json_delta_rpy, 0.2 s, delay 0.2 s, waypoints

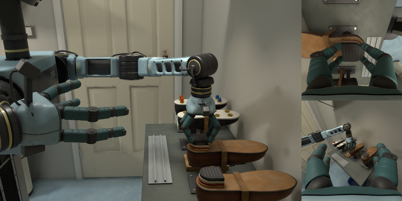R 323 -304 391, 68 73 -7, 72 -68 -17, 112, tips 19 -66 131, 19 66 131, -19 66 131, -19 -66 131. L 564 7 177, 0 0 -100, -100 1 0, 41, tips 19 28 130, 19 -29 131, -19 -29 131, -19 29 131. Base. Camera 426 -735 541, -1 95 -31, 100 0 -3

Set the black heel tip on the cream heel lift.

{"right": {"position": {"x": 0.2, "y": 0.3, "z": 0.0}, "rotation": {"roll": 0.0, "pitch": -0.1, "yaw": 0.0}}, "left": {"position": {"x": 0.6, "y": 1.2, "z": -0.9}, "rotation": {"roll": -0.1, "pitch": -0.2, "yaw": 0.1}, "grip": 0.23, "thumb": {"thumb_x": -1.0, "thumb_y": -18.7, "thumb_z": -5.8}, "index": {"index_x": 1.0, "index_y": 32.0, "index_z": -12.0}, "middle": {"middle_x": 1.0, "middle_y": 31.0, "middle_z": -12.0}, "ring": {"ring_x": 1.0, "ring_y": -31.0, "ring_z": -12.0}}, "base": {"forward": -0.3, "left": 0.1, "turn_left": 0.0}}
